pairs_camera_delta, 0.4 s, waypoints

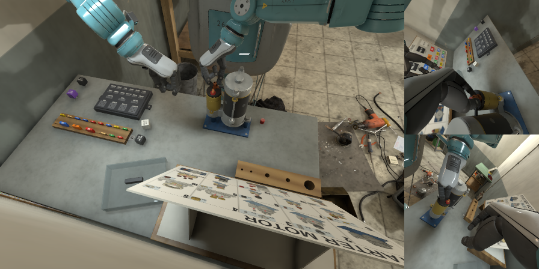R -94 -124 555, 4 52 86, 93 29 -22, 10, tips 15 29 124, 16 64 125, 6 44 74. L 44 -171 650, 18 67 72, 97 -25 -1, 0, tips 16 -38 124, 16 -61 124, 6 -45 63. Base. Camera 668, -4 -52 -85

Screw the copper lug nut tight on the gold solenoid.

R: position x=+0 y=+0 z=-1 grip=+1 thumb thumb_x=+0 thumb_y=+0 thumb_z=+0 index index_x=+0 index_y=+0 index_z=+0 middle middle_x=+0 middle_y=+0 middle_z=+0 | L: position x=-1 y=+0 z=+0 rotation rx=-2.9 ry=-10.7 rz=-11.3 grip=+3 thumb thumb_x=+0 thumb_y=+2 thumb_z=+0 index index_x=+0 index_y=-1 index_z=+0 middle middle_x=+0 middle_y=+0 middle_z=+1 | base forward=+0 left=+0 turn_left=+0.0
